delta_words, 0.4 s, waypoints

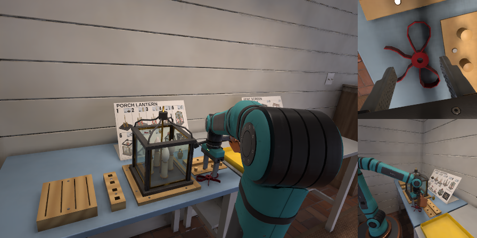R 179 506 823, 0 100 0, -45 0 90, 62. Base. Camera 555, 2 31 95, 100 -7 0

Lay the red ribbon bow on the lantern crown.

R right 1 down 33 ccw 1 B500500500
